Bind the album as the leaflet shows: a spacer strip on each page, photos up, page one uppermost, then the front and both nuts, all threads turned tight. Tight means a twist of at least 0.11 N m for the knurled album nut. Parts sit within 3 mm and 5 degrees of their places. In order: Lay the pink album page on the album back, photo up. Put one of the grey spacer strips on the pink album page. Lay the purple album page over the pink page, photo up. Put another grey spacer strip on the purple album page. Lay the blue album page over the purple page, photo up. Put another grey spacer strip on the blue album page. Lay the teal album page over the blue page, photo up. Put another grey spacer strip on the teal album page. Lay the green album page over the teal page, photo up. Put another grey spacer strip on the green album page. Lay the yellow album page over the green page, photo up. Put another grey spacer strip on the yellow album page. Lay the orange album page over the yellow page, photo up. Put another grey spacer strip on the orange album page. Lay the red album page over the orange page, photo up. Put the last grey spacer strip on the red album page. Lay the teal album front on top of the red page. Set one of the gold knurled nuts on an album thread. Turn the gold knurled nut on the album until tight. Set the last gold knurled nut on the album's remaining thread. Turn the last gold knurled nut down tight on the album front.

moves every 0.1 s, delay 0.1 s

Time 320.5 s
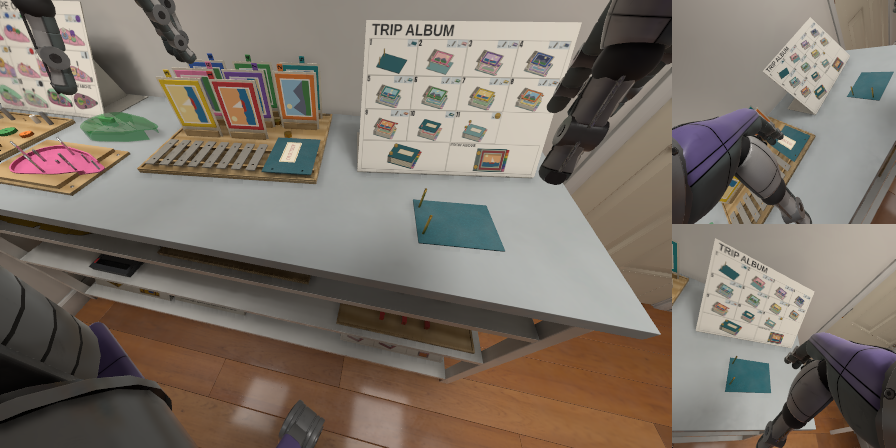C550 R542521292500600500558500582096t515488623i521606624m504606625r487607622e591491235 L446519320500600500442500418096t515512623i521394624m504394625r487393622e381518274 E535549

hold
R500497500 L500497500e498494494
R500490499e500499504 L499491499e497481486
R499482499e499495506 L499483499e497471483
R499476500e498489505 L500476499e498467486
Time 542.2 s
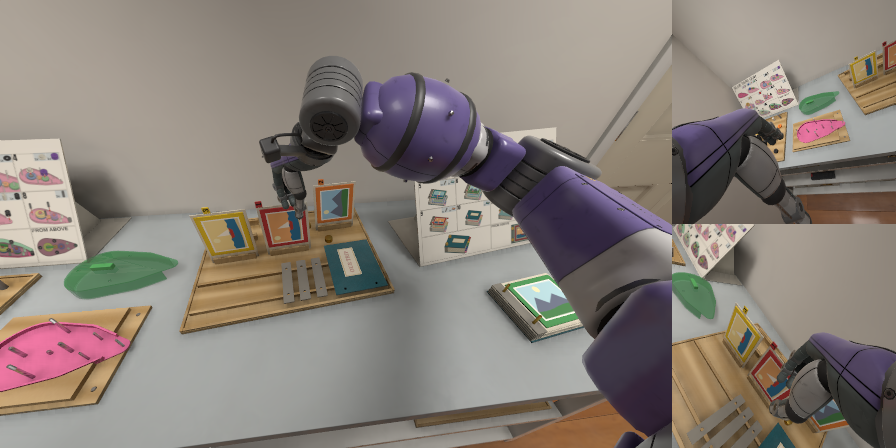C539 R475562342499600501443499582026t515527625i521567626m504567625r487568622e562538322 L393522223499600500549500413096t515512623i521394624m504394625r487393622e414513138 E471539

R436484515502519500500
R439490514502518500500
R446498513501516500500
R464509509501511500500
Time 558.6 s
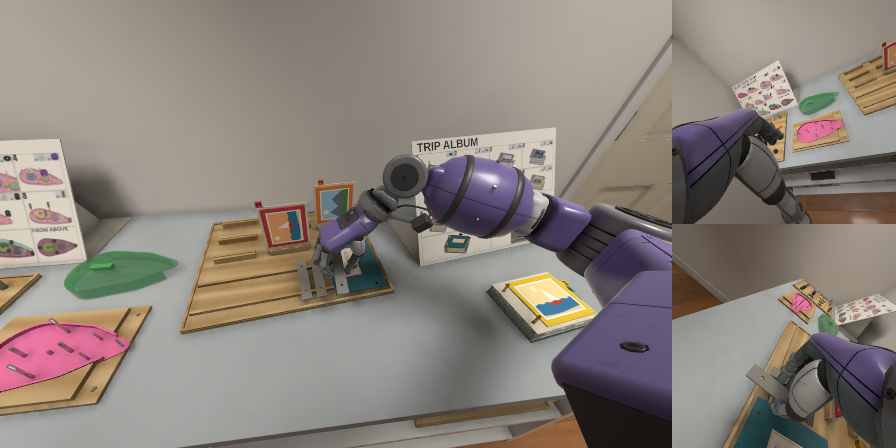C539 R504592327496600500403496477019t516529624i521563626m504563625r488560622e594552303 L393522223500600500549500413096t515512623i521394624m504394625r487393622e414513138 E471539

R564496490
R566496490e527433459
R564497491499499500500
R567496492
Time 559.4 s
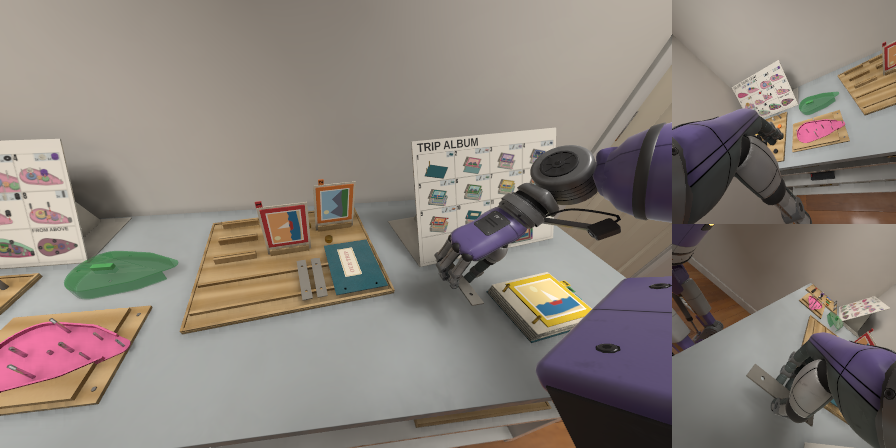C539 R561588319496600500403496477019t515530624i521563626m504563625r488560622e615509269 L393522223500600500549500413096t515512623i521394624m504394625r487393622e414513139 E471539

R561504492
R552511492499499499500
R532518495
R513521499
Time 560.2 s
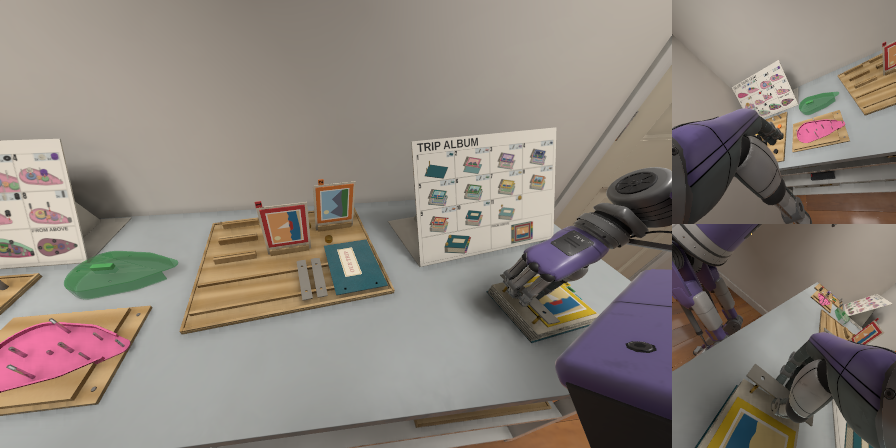C539 R590595314496600499403496476019t515530624i521563626m504563625r488560622e617510263 L393522223500600500549500413096t515512623i521394624m504394625r487393622e414513138 E471539

R500501500500499500500
R500503500502497501500
R500505500504496502500t501506499m500498499r500498499
R501505500504496502500
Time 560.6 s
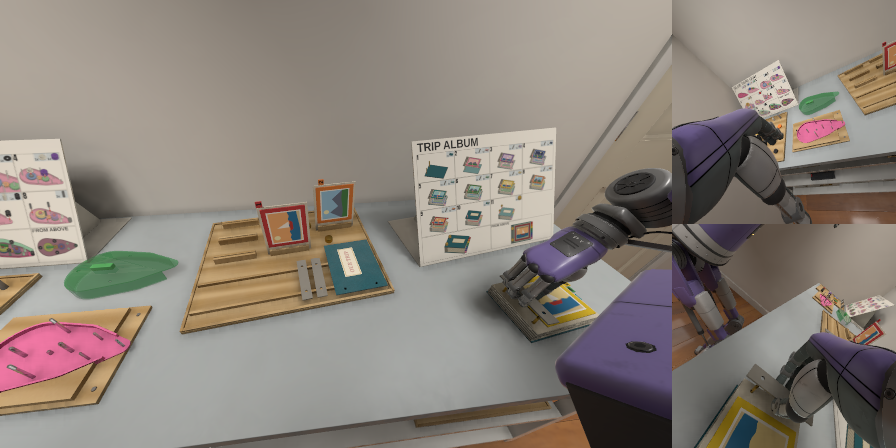C539 R590596314496600500404496474019t515530624i521563626m504563625r488560622e617510263 L393522223500600500549500413096t515512623i521394624m504394625r487393622e414513139 E471539

R501504500
R500503500501499500500
R500503500t501507498r500500501
R500503500
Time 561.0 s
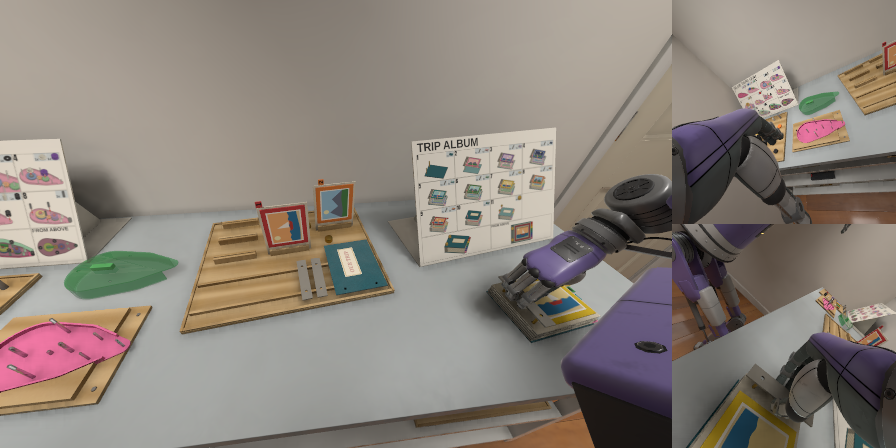C539 R590598315494600504405495470019t515529624i521563625m504562625r488559621e618511263 L393522223500600500549500413096t515512623i521394624m504394625r487393622e414513139 E471539

R500504500
R500504500r500498499
hold
hold
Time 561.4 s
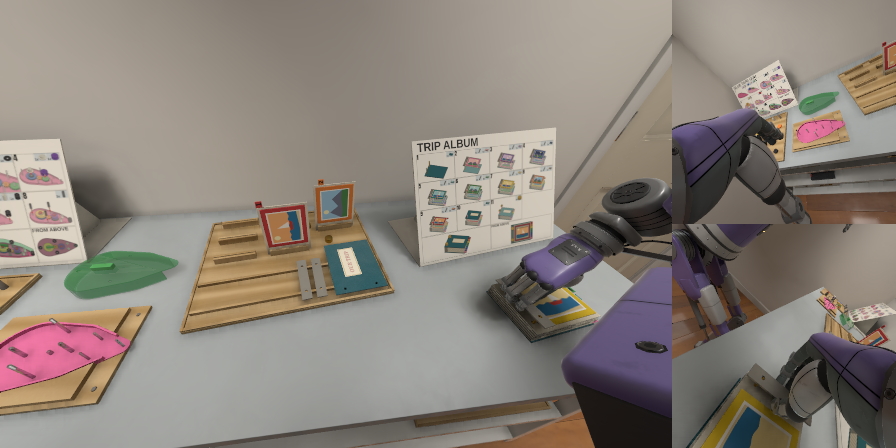C539 R590599314494600504405495470018t515529624i521563625m504563625r488559622e618512263 L393522223500600500549500413096t515512623i521394624m504394625r487393622e414513139 E471539

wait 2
Rr500501500
Rt500506499i500496499
Rt500503500i500498500m500499500r500500501
Rt500499500i500501500m500501500r500499500
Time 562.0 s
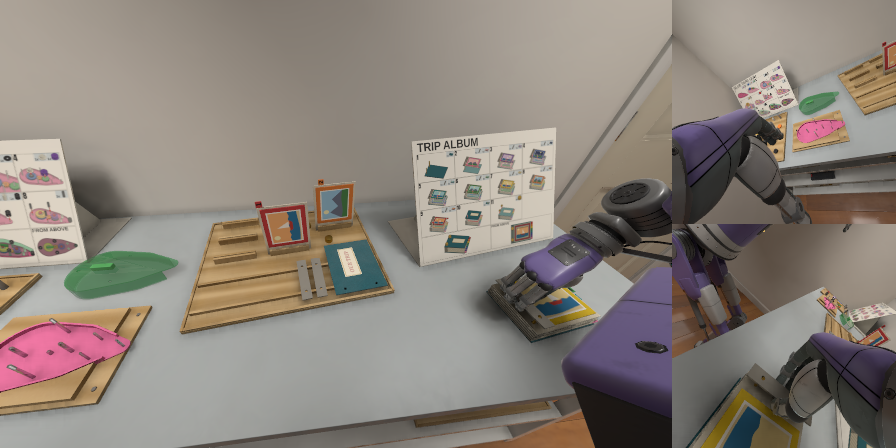C539 R590599315494600504405495470019t515529624i521563626m504563625r487559621e618512264 L393522223500600500549500413096t515512623i521394624m504394625r487393622e414513139 E471539

Rr500501500
Rt500498500i500502500m500502500r500502499
Rt500498500i500502500m500503500r500503500
Rt500497500i500503500m500503500r500503500
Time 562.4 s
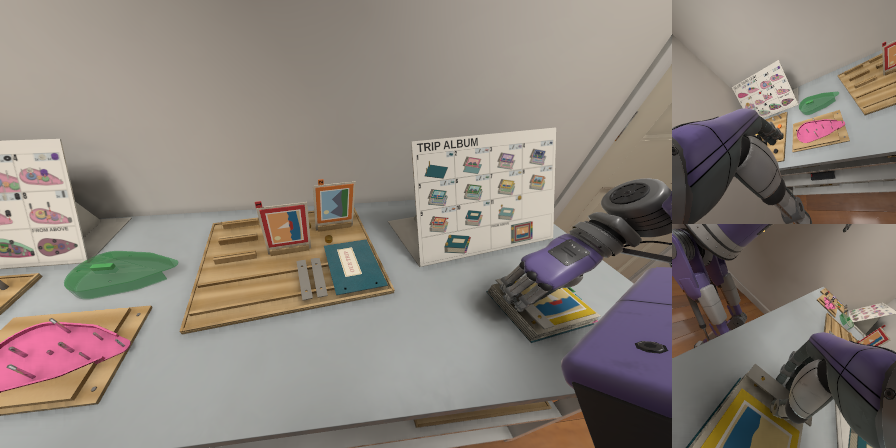C539 R590599315494600504405495470022t515527624i521565626m504564625r487560621e618512263 L393522223500600500549500413096t515512623i521394624m504394625r487393622e414513139 E471539

Rt500498500i500503500m500503500r500504500
Rr500507500
hold
hold
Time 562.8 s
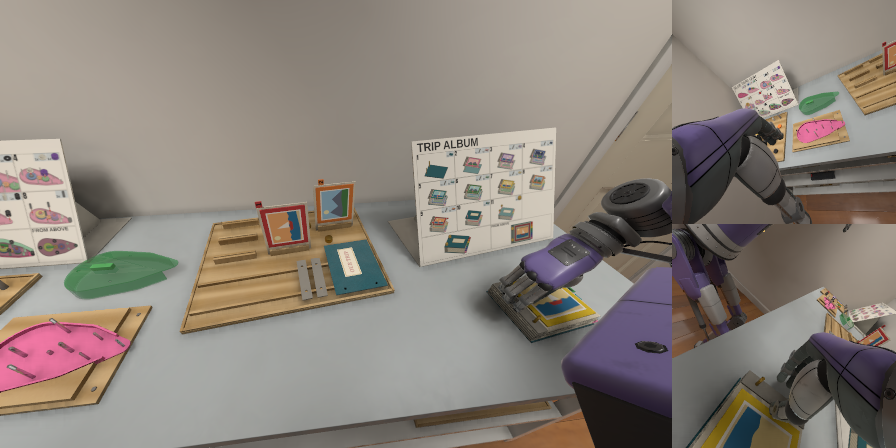C539 R590599315494600504405495470028t515525624i521568626m504568625r487566621e618512264 L393522223500600500549500413096t515512623i521394624m504394625r487393622e414513139 E471539

hold
R498488501500501500500t500501500i500499500r500499500
R495477504500503500500r500499500
R482476513499509500500
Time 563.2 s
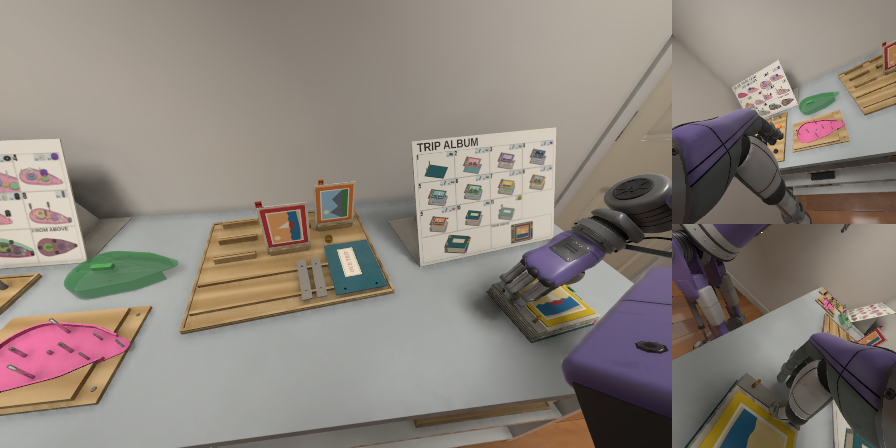C539 R589596315494600504404496471027t515525624i521568626m504568625r487568621e617511263 L393522223500600500549500413096t515512623i521394624m504394625r487393622e414513138 E471539

R467481524499517500500e500502501
R457481533499522500500
R454480535499524501500
R451479536499526501500
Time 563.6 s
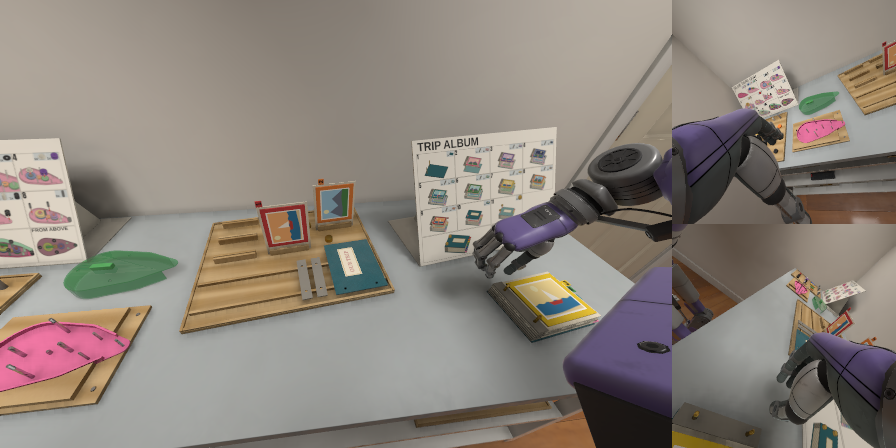C539 R575586326496600504400496497027t515526624i521567626m504568625r487568621e617510263 L393522223500600500549500413096t515512623i521394624m504394625r487393622e414513139 E471539

R451479536500526500500
R452480536500525500500
R451479538500526501500e485488529
R451479537500526501500e480484532
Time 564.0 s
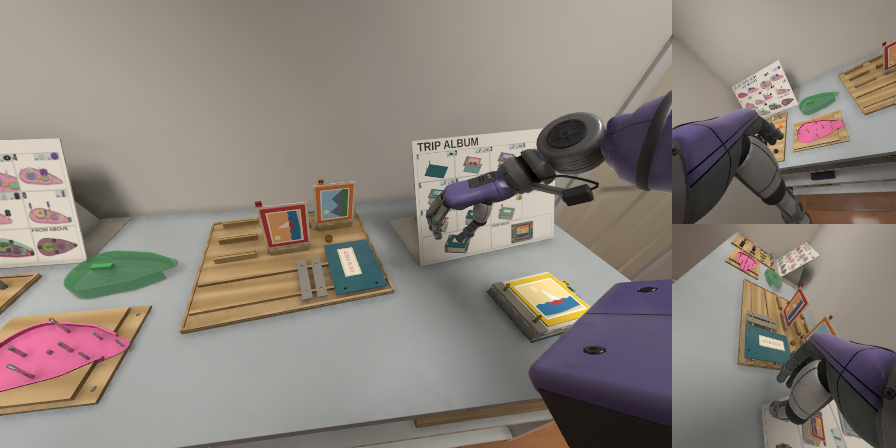C539 R554577342497600503406496535027t515526624i521567626m504568625r487568621e614508272 L393522223500600500549500413096t515512623i521394624m504394625r487393622e414513139 E471539

R452479536500525501500e478489534
R452480535500524501500e476493535
R456480535501524501500e465478533
R455479537501525501500e445455531
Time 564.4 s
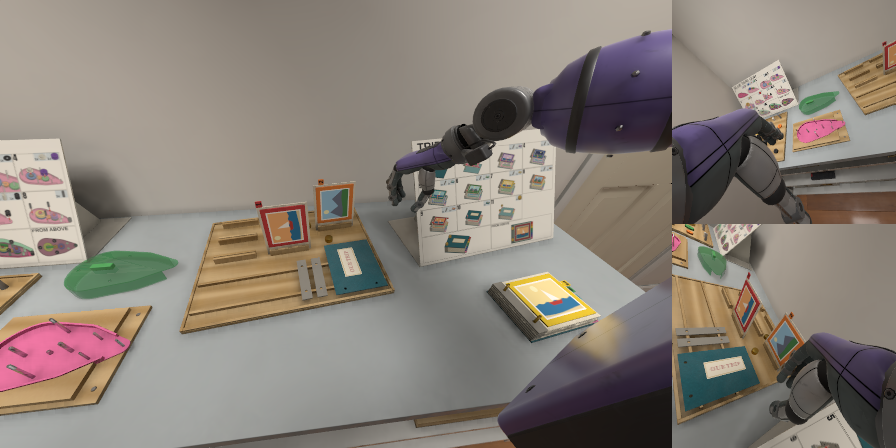C539 R533569357498600503425497566027t515526624i521567626m504568625r487568621e604503287 L393522223499600500549500413096t515512623i521394624m504394625r487393622e414513139 E471539

R451479536500525501500e429449528
R449480536500525500500e430465526
R450480537500525500500e439487526
R456487534500523501500e448501525 Le502498499
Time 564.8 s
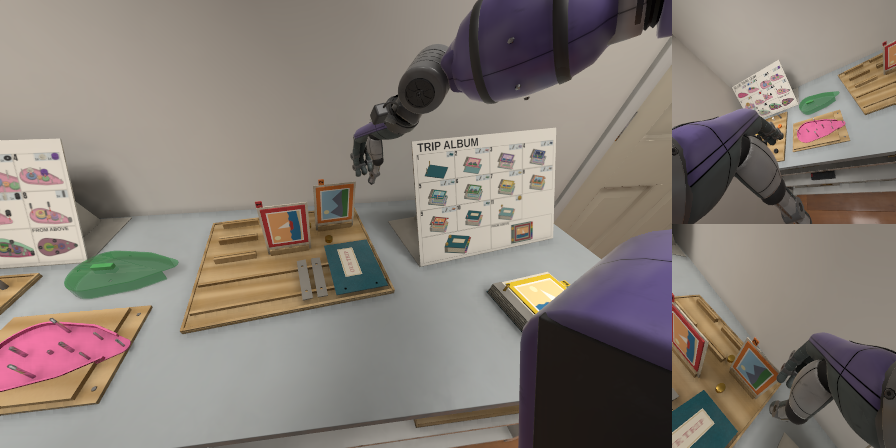C539 R513560372500600502455498589027t515526624i521567626m504568625r487568621e578486299 L393522223500600500549500413096t515512623i521394624m504394625r487393622e414514139 E471539

R463497529501520501500e455508523
R477508519501512500500e472512518
R489517509501506500500e489514513
R498515503501502500500e498510507
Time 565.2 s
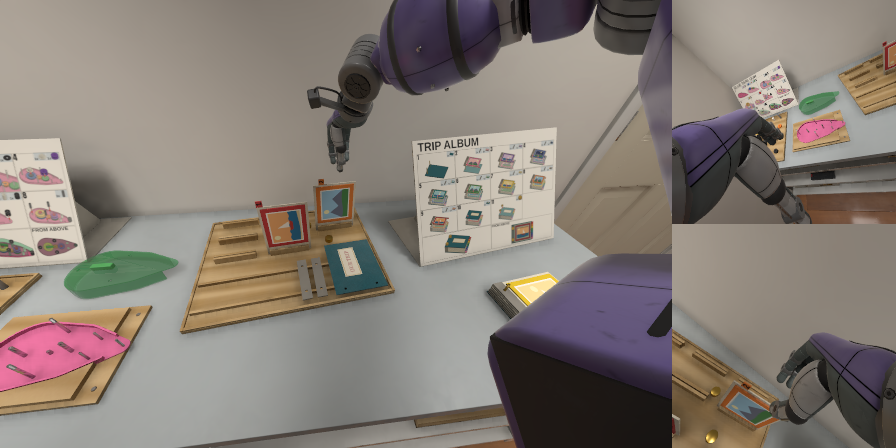C539 R499560382499600501478499597027t515526624i521567626m504568625r487568621e559488309 L393522223500600500549500413096t515512623i521394624m504394625r487393622e415513138 E471539

Re501504502
hold
hold
R500510500e502507504
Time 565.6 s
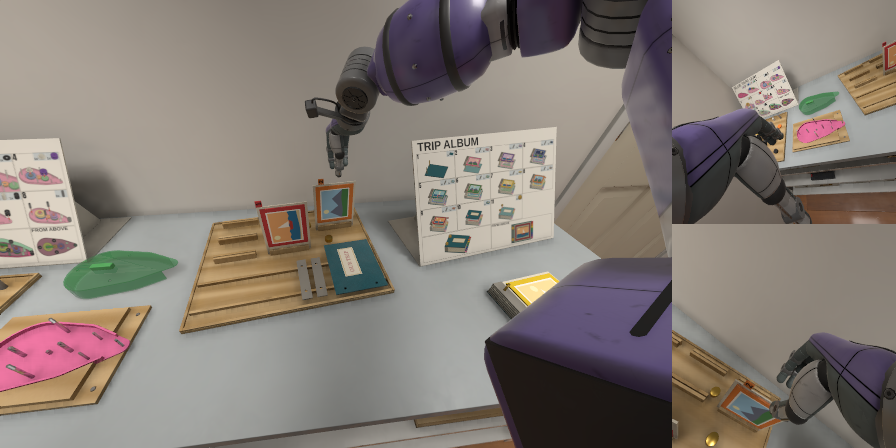C539 R499562382499600502478498598027t515526624i521567626m504568625r487568621e559490311 L393522223500600500549500413096t515512623i521394624m504394625r487393622e415513138 E471539

R500521500e504514508
R501528501e506521511
R500527501e506523511
R501525500e506523510
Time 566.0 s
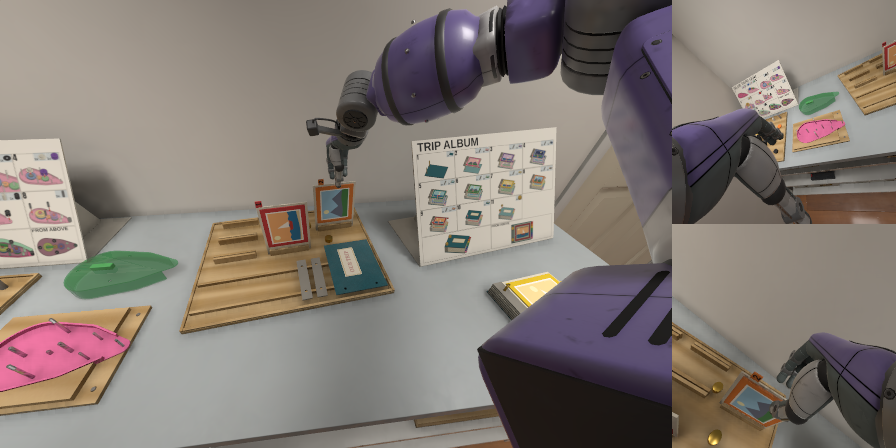C539 R499571383499600502478498598027t515526624i521567626m504568625r487568621e560496314 L393522223500600500549500413096t515512623i521394624m504394625r487393622e414513138 E471539

R500518500t500503500i500496500m500498500r500498500e505518507
R500510500t500505500i500494500m500496500r500496500e503511504
Rt500505500i500493500m500496500r500496500
Rt500505500i500493499m500495500r500496500
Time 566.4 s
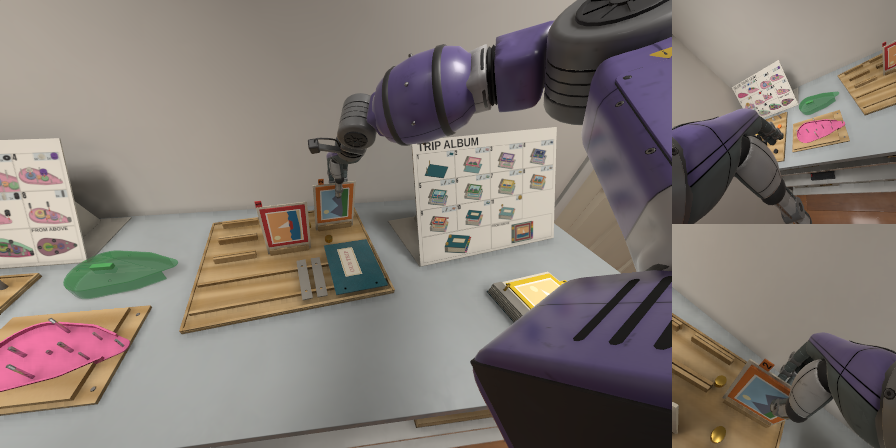C539 R499578383499600502478498598020t515529624i521563626m504565625r487565621e562503317 L393522223500600500549500413096t515512623i521394624m504394625r487393622e414513138 E471539

Rt500504500i500493499m500495500r500496500
Rt500504500i500494500m500495500r500496500
Rt500504500m500495500r500495500
Rt500505500i500495500m500495500r500495500
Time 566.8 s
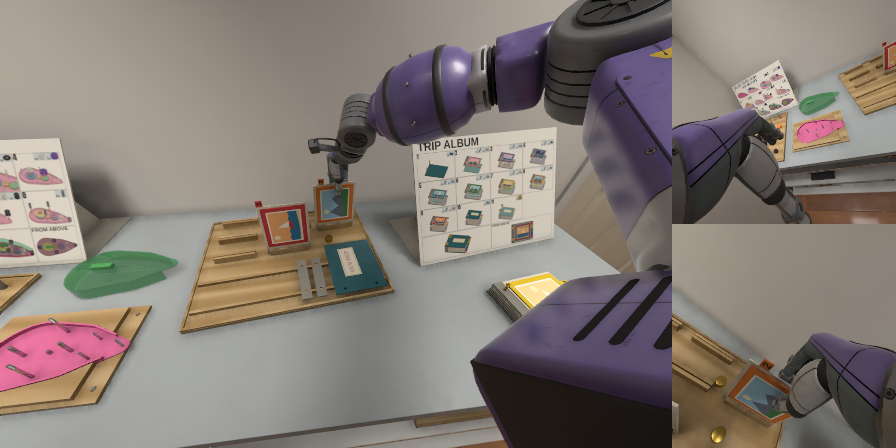C539 R499578383499600502478498598008t515534624i521555626m504559625r487560621e563503317 L393522223500600500549500413096t515512623i521394624m504394625r487393622e414513138 E471539

Rt500505500i500498500m500495500r500495500
Rt499500500m500495500r500495500
Rt500500499i499499499m500495500r500495500
Rt501508497i499494498m500499499r500493500
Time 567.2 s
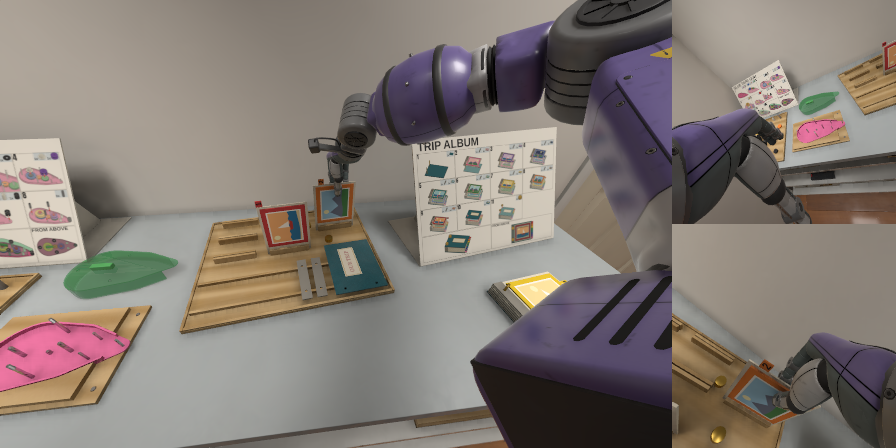C539 R499577383499600502478498598003t515536625i522554626m504554626r487554622e563503317 L393522223500600500549500413096t515512623i521394624m504394625r487393622e414513138 E471539

R500501499t501516495i499491497m500499498r500498499
Rt502520493i499489496m500498497r501497499
Rm500497498r501495498
Ri499488495m501496498r501496498
Rr501495498
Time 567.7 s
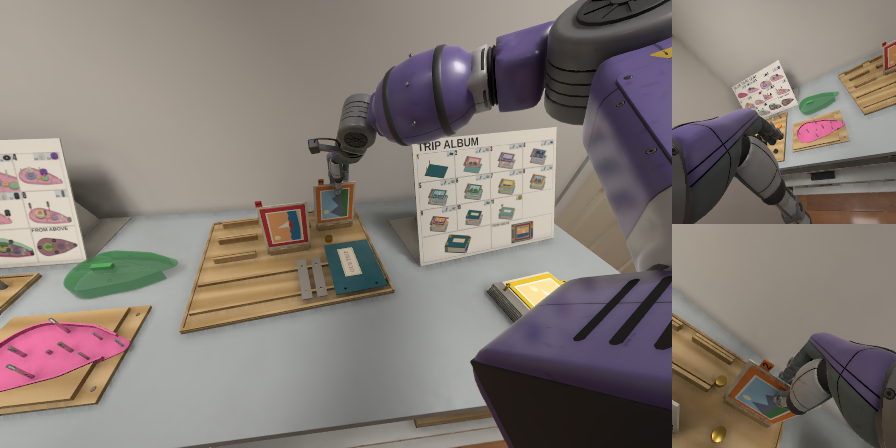C539 R499578383499600502478498598000t515538624i521553626m504554625r487553622e563503317 L393522223500600500549500413096t515512623i521394624m504394625r487393622e414513138 E471539

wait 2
R500490500
R500477500
R501463496
R502455492
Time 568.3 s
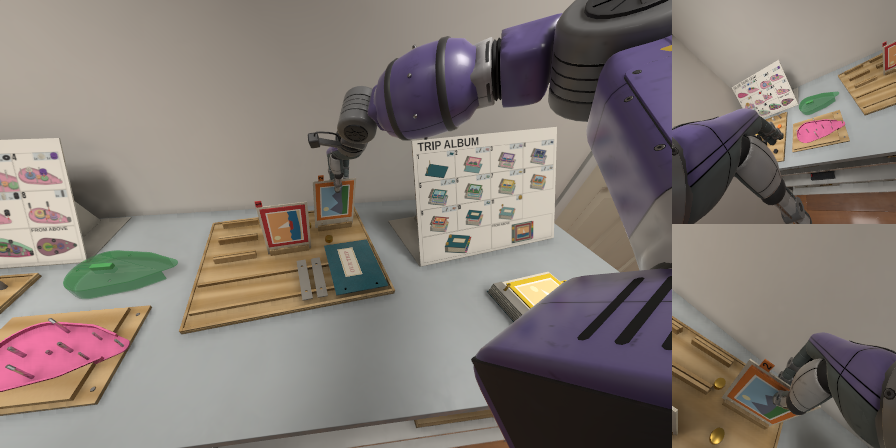C539 R499573383499600502478498598000t515538624i521553626m505554624r487553622e563502316 L393522223500600500549500413096t515512623i521394624m504394625r487393622e414513138 E471539

R504446487
R508442483499502500500m500498499
R520449477495505503500
R534463471491508506500
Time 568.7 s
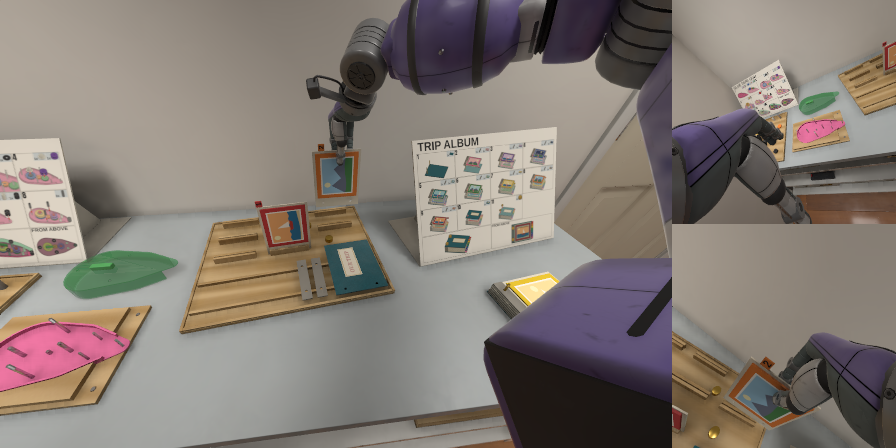C539 R501551377499600502479498598000t516538624i521553626m505553624r488551622e569493309 L393522223500600500549500413096t515512623i521394624m504394625r487393622e415513138 E471539

R548485469487512509500
R555506470485515510500
R558516470484516510500
R559519469484516510500
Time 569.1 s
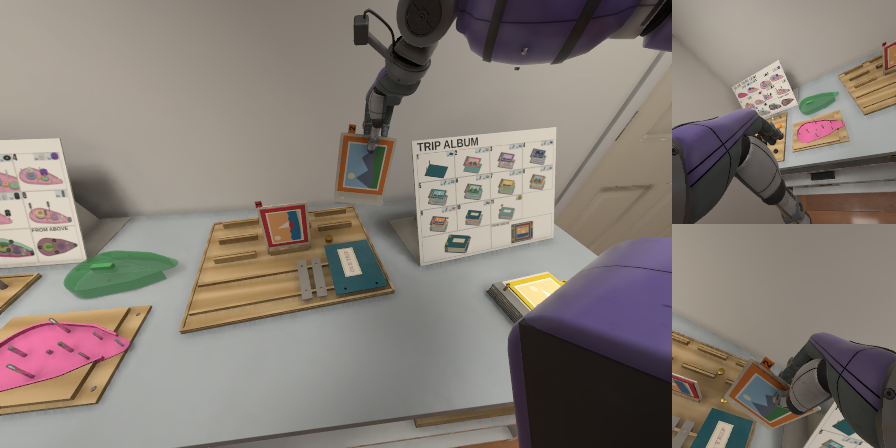C539 R519543364486598487495512599000t516538624i521553626m505553624r488551622e588497301 L393522223500600500549500413096t515512623i521394624m504394625r487393622e414513138 E471539

R559520469483516511500
R558521470483516511500
R558523471483516510500e523589481
R558524472483516510500e509584481
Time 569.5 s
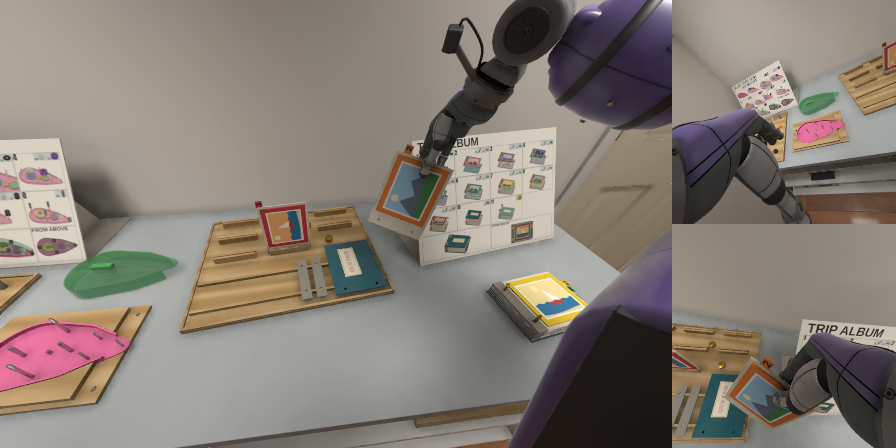C539 R543550350464589472514535593000t516538624i521553626m505553624r488551622e608525291 L393522223500600500549500413096t515512623i521394624m504394625r487393622e414513138 E471539

R559524473482516511500e505563475
R560524474482516511500t500518494m500499500r500496498e507540469
R562524475481517511500e511522464
R563524477481518511500e513508463
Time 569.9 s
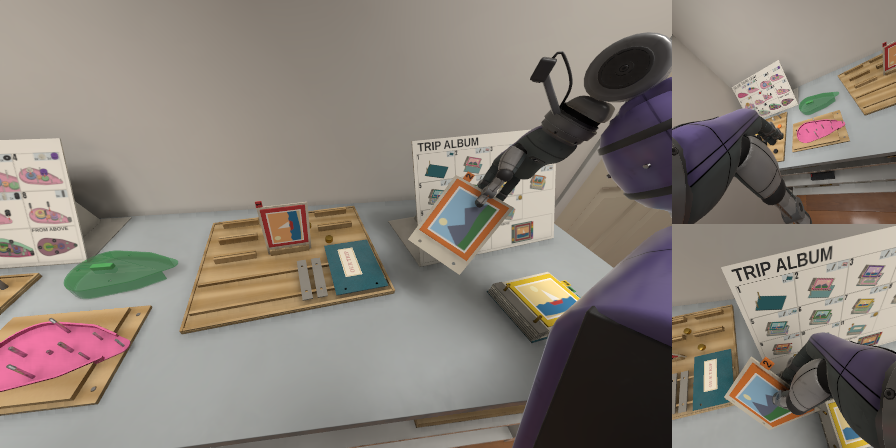C539 R568560338442572463526560576000t516538624i521553626m505553624r487551622e611554280 L393522223500600500549500413096t515512623i521394624m504394625r487393622e414513138 E471539

R563525478482518511500e514497465
R563524479482518511500e514487468
R562524479482517511500e512481475
R561525480482517511500e509476482
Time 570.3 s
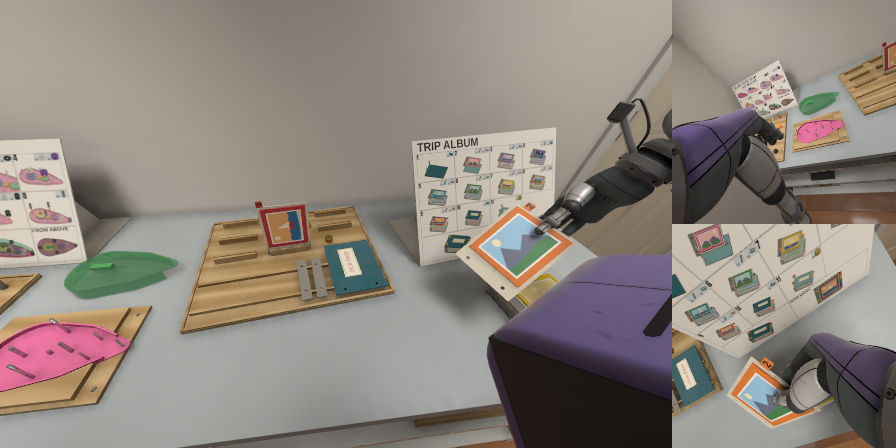C539 R593569329421550465530582549000t516538625i521553626m504553625r487551621e617554265 L393522223500600500549500413096t515512623i521394624m504394625r487393622e414513138 E471539

R553528482485516510500e507476491
R540530486488512507500e504479502
R524529492493507503500e502486506
R510524497497503501500e500493504
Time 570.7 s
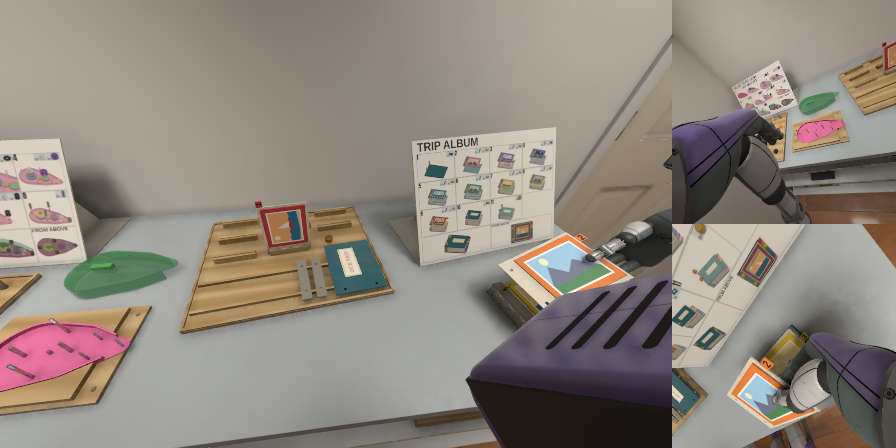C539 R615580322407529475523595522000t516538625i521553626m504553625r487551621e620545262 L393522223500600500549500413096t515512623i521394624m504394625r487393622e414513139 E471539

R503514499e500496502
hold
hold
hold
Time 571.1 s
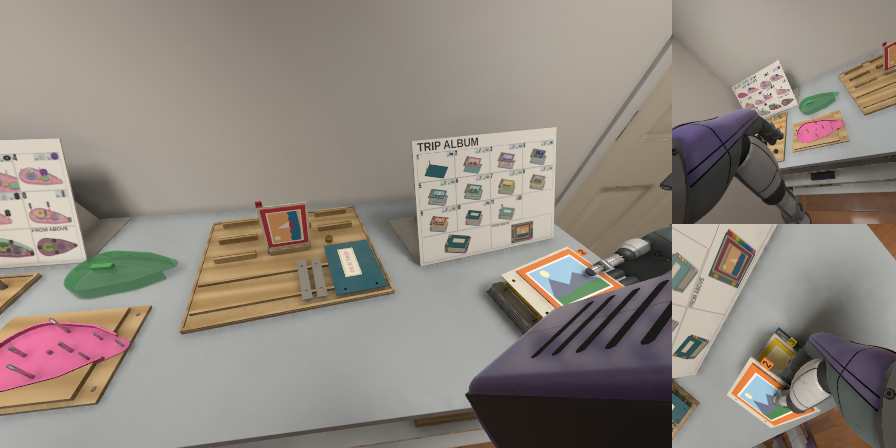C539 R618586321407527477523595519000t516538625i521553626m504553625r487551621e620542263 L393522223500600500549500413096t515512623i521394624m504394625r487393622e414513139 E471539

R500502500499501499500
R501504500499502499500
R501505500499503500500
R501504500499503500500
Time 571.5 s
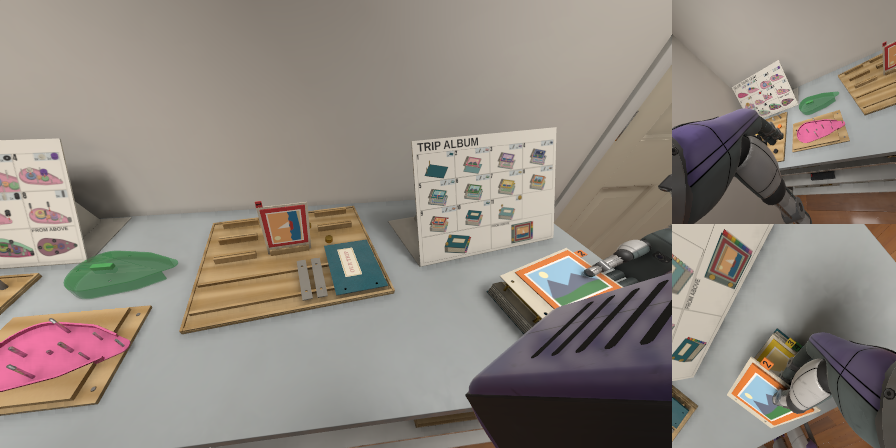C539 R618588321406528478524595518000t516538625i521553626m504553625r487551621e620543263 L393522223500600500549500413096t515512623i521394624m504394625r487393622e414513139 E471539

R501504500
R500504500
R499504501
R500504500
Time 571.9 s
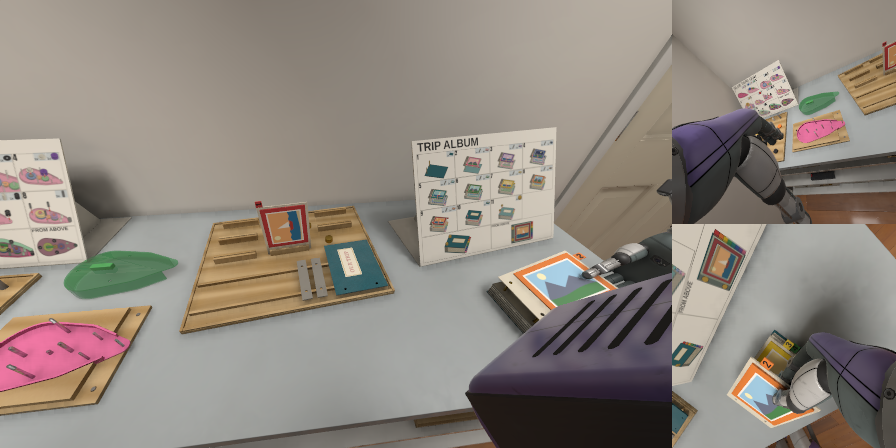C539 R618589321406527480524596517000t516538625i521553626m504553625r487551621e620543262 L393522223500600500549500413096t515512623i521394624m504394625r487393622e414513139 E471539

R500504500
R500504500
R500504500
R499504500t499517493r501496498
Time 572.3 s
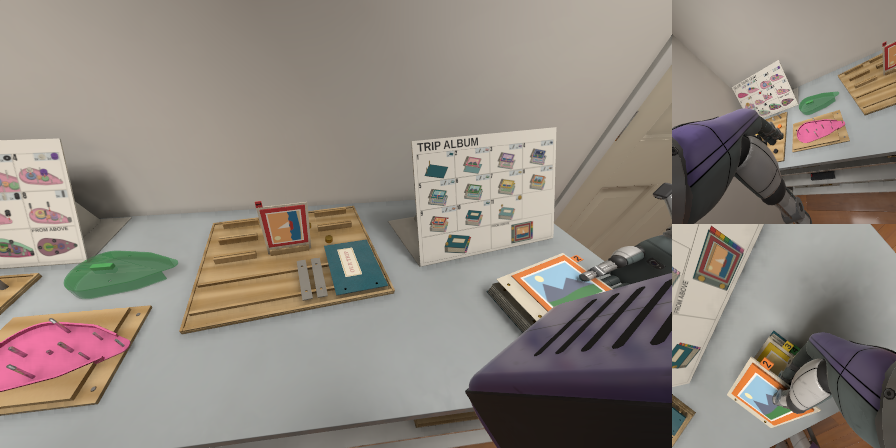C539 R618591321406527480524596517000t516538625i521553626m504553625r487551621e620544263 L393522223500600500549500413096t515512623i521394624m504394625r487393622e414513139 E471539

R499503500
R500501500499500500500
hold
hold
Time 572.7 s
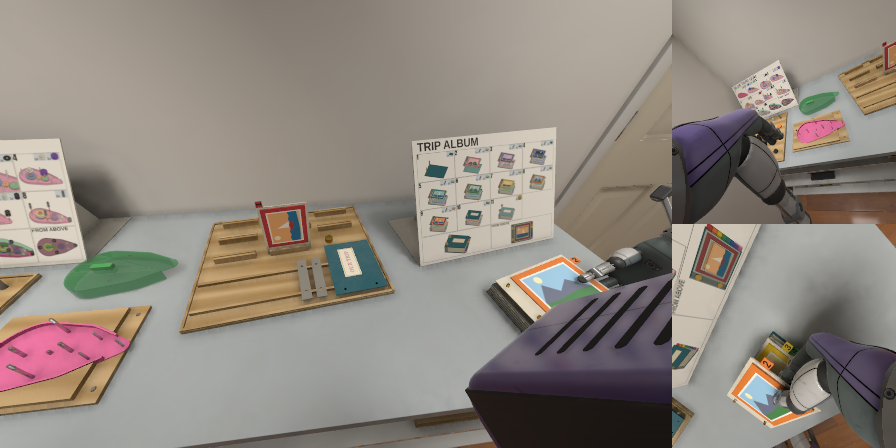C539 R618592321406527480524596516000t515538624i521553626m504553625r487550621e620544263 L393522223500600500549500413096t515512623i521394624m504394625r487393622e414513139 E471539

hold
hold
R499500501496500496500t499509497i499494498m500499500r501498499
R498500501492500491500t501500500i500499500m500499500r500499500
R498499501494500489500t500499500i500501500m500501500r500501500
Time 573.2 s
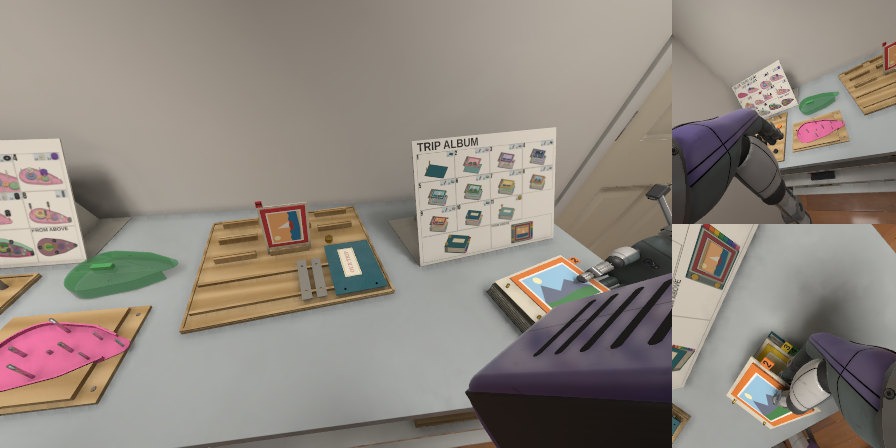C539 R618592321407530479528595512001t515538625i521554626m504553625r487551621e620543263 L393522223500600500549500413096t515512623i521394624m504394625r487393622e414513139 E471539

R498499500500500489500t500499500i500502500m500502500r500502500
R497499499503500486500t500499500i500502500m500503500r500503500
R497497499504500483500t500498500i500503500m500504500r500503500
R497497499505500481500t499492499i500509499m500509500r500508499
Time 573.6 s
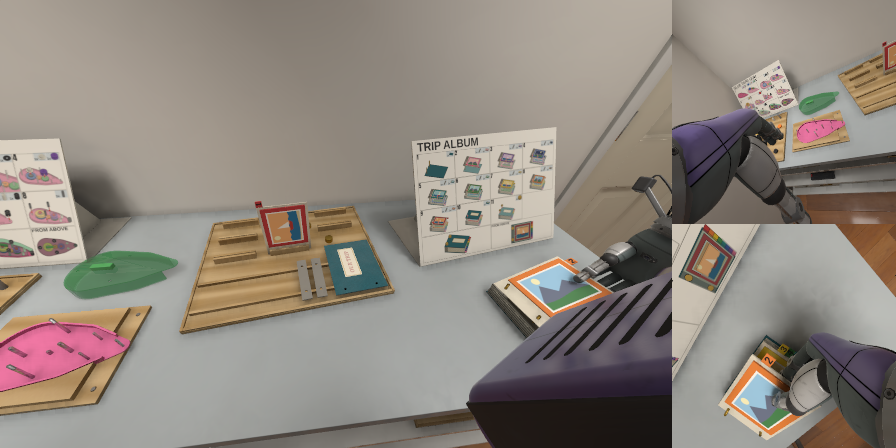C539 R617593321415548479547588512005t516536625i521556626m504556625r487553622e621541259 L393522223500600500549500413096t515512623i521394624m504394625r487393622e414513139 E471539

R498499499505500480500t499488499i500515499m500513500r500513500
R498501499505500480500t500485500i500516500m500515501r500515500e501502483
R499504500505500480500t500490500i500511500m500511500r501511500
R503507501505500481500r500509500e500502489
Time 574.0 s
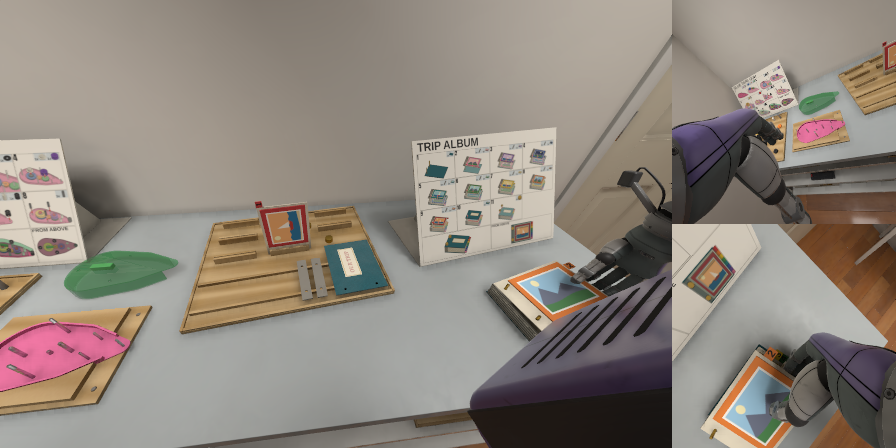C539 R617593321434573483571568518034t515522624i521572626m504571625r487568622e622541250 L393522223500600500549500413096t515512623i521394624m504394625r487393622e414513139 E471539

R508510502505500481500r500505500e499509493
R512510503504500482500
R514507503504500482500
R514502503504500483500
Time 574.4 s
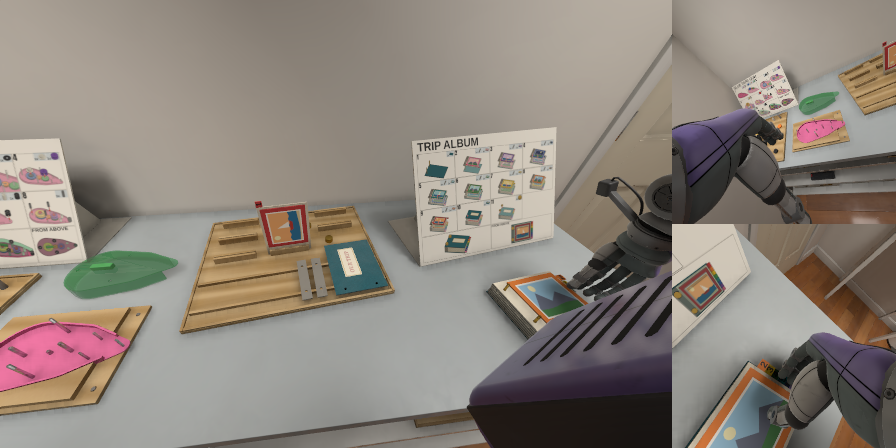C539 R622598322457590489587545522040t515519624i521575625m504574625r487575621e622543246 L393522223500600500549500413096t515512623i521394624m504394625r487393622e414513139 E471539

R513498503504500485500e500501496
R509491502504500486500e499507497 Le501499499
R505484501503500488500t500503500i500497500m500498500r500497500
R499481502502495493500t500505500i500495500m500496500r500495500
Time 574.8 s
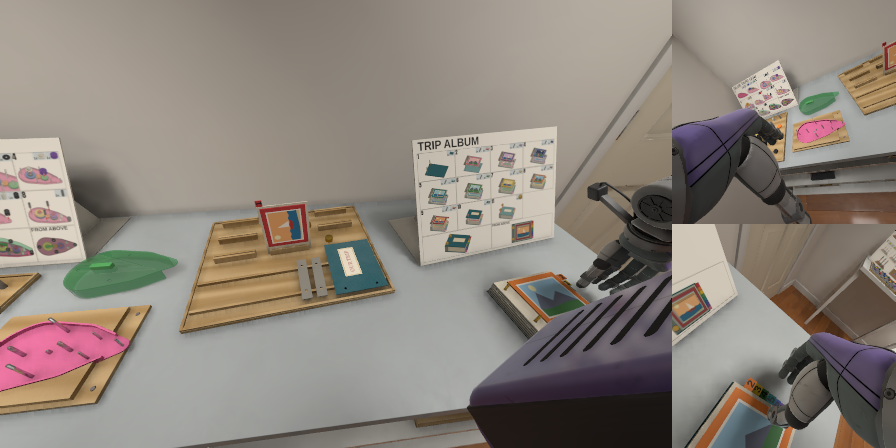C539 R628595324478597495595522524040t515519624i521575625m504574625r487575621e622544245 L393522223500600500549500413096t515512623i521394624m504394625r487393622e414513139 E471539

R491484503502488497500i500495500r500495500
R473486507502481498500t500504500i500495500m500496500r500496500
R455490510502476499500t500501500i500499500m499500500
R442490514503471499500t500506499i500496499m500499500
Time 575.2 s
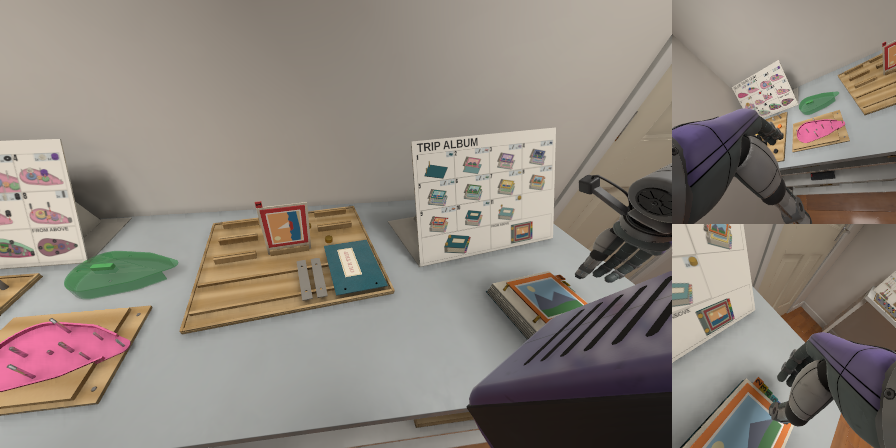C539 R620589326485599494588516544030t515524624i521568625m504570625r487569621e622543244 L393522223500600500549500413096t515512623i521394624m504394625r487393622e414513139 E471539

R436490516504468498500t500499500i500499500m500501500e501495513
R434490516504468498500t500505499i500496499m500498500
R434490515503468498500t500499501i500501501
R433490516503467499500t500502500i500499500m500499500
